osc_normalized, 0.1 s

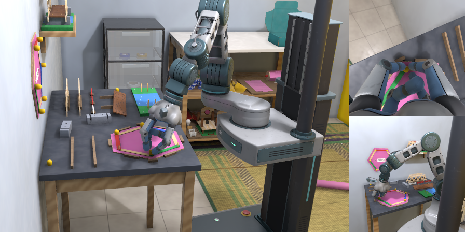R 495 120 816, 39 5 -92, 22 -97 4, 19, tips 0 -18 157, 20 0 158, 0 20 158, 24 0 98. Camera 903 1321 1442, -34 -86 -38, -93 35 4

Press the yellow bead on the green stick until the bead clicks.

[-0.022, 0.001, 0.005, 0.014, 0.001, 0.014, 0.76, 0.000, 0.000, 0.000, 0.000, 0.000, 0.000, 0.000, 0.000, 0.000, 0.000, 0.000, 0.000]
